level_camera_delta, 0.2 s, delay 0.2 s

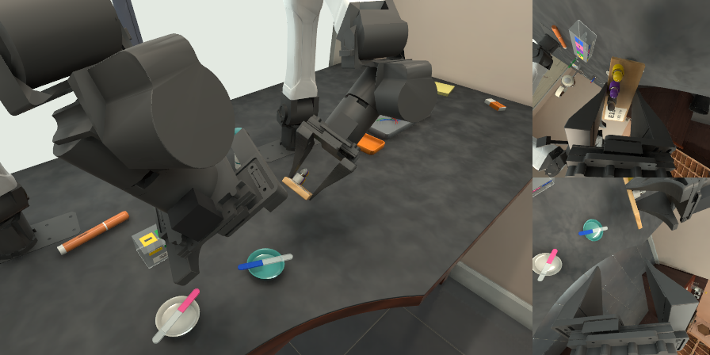R -29 253 286, 56 79 25, 74 -62 27, 72. L 58 341 418, -61 67 -42, 78 38 -50, 43. Camera 447, 0 61 79, 100 0 0

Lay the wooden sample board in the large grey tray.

R472487432499516500503 L567491570521444496490
